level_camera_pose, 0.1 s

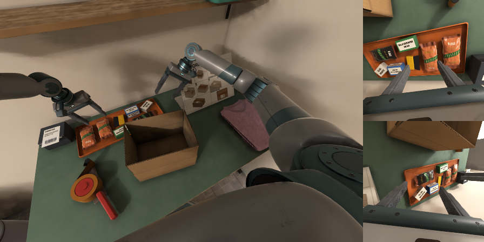R -90 493 572, -57 80 -20, -77 -60 -22, 97. L -448 535 436, 8 97 23, -86 18 -47, 83. Base. Head -22 52. Camera 1483, 0 79 61, 100 0 0
R478623393443580480423440478097 L388634359508597523414518453083 B500500500 E500500

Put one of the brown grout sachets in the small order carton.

R464622399453587487422452461097 L384642365501600503413503450083
